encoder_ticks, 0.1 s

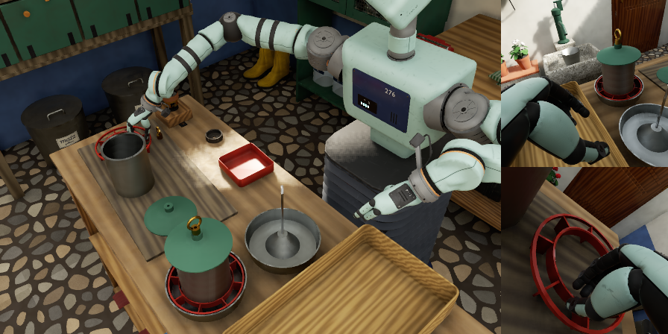R joints 74 86 -85 76 86 -46 61, 580 -548 52, 0 -1 -100, 89 -45 0, 11, tips 13 28 105, 18 51 106, 4 51 106. L joints 59 109 -38 129 118 -45 68, 441 239 257, -1 -57 -82, -100 1 0, 23, tips 12 -14 105, 13 -64 105, 5 -36 62. Torso joints 219. Base. Camera 976 597 936, -43 -60 -67, -78 62 -5
2890,3023,1083,2910,3026,1525,2741,11,13,28,105,18,51,106,4,51,106,2719,3283,1615,3511,3392,1534,2817,23,12,-14,105,13,-64,105,5,-36,62,219,0,0,2048

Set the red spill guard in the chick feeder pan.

2874,3009,1083,2892,3018,1548,2736,0,13,33,105,18,46,106,4,45,106,2719,3283,1615,3511,3393,1535,2816,23,12,-14,105,13,-64,105,5,-36,63,219,0,0,2048
